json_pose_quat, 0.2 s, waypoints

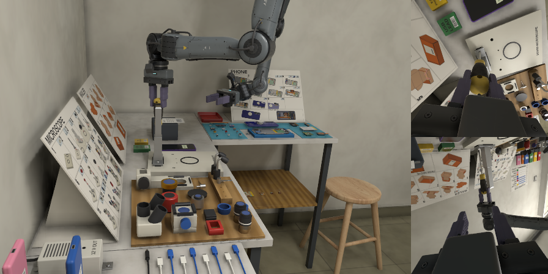R 313 -114 190, 42 91 -6, -91 42 0, 46. L 431 184 221, -2 3 -100, -99 11 2, 32. Base. Camera -113 1353 515, 28 -91 -31, -95 -31 5
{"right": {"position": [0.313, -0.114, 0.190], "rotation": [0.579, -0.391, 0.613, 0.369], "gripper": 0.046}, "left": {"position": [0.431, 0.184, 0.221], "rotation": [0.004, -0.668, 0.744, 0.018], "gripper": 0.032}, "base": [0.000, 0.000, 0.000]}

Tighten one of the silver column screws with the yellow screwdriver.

{"left": {"position": [0.431, 0.185, 0.217], "rotation": [0.004, -0.667, 0.744, 0.018], "gripper": 0.022}}
